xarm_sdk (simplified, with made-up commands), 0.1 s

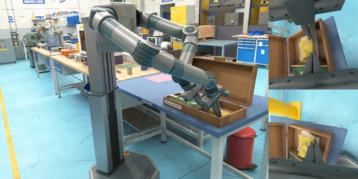R 711 -86 53, 16 51 -85, -43 -74 -52, 4. L 641 -42 51, 56 24 -79, -43 -73 -53, 2. Base. Camera 853 -1296 566, -46 84 -30, 88 47 -5
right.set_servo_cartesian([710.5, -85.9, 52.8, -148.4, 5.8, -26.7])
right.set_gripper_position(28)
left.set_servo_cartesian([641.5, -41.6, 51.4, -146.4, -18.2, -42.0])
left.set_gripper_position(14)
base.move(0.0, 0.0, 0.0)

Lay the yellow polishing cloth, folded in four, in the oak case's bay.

right.set_servo_cartesian([710.7, -86.1, 55.4, -148.3, 5.8, -26.7])
right.set_gripper_position(127)
left.set_servo_cartesian([641.4, -41.8, 54.3, -146.4, -18.2, -42.1])
left.set_gripper_position(107)
